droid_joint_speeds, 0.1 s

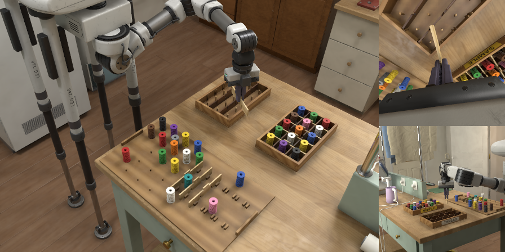R joints -87 108 83 109 72 88 7, 649 228 1027, 5 0 -100, 51 86 2, 3. Torso joints 642. Base. Camera 1236 -663 1874, -50 53 -69, 73 69 1

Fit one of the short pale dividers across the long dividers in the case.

[-0.47, -0.03, 0.03, -0.09, 0.03, -0.02, -0.15, 1.00, 0.000, 0.000, 0.000, 0.00]
